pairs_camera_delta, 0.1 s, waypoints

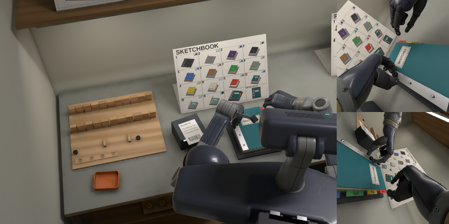R 430 -18 1707, -28 17 95, -87 -45 -17, 9, tips 15 30 124, 15 64 126, 6 44 74, -10 40 66, -21 39 60. L 289 47 1705, 5 64 77, -42 71 -56, 21, tips 15 -29 124, 24 -65 125, 7 -64 126, -10 -43 56, -22 -41 51. Base. Camera 1422, -4 -63 -77

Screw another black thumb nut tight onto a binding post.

R: position x=+0 y=+0 z=+0 thumb thumb_x=+0 thumb_y=+0 thumb_z=+0 index index_x=+0 index_y=+0 index_z=+0 middle middle_x=+0 middle_y=+0 middle_z=-1 ring ring_x=+0 ring_y=+0 ring_z=-1 little little_x=+0 little_y=+0 little_z=+0 | L: position x=+1 y=+1 z=+0 rotation rx=-1.5 ry=-22.0 rz=-25.8 grip=+1 thumb thumb_x=+0 thumb_y=+0 thumb_z=+0 middle middle_x=+0 middle_y=+0 middle_z=+0 ring ring_x=+0 ring_y=+2 ring_z=+6 little little_x=+0 little_y=+1 little_z=+5 | base forward=+0 left=+0 turn_left=+0.0
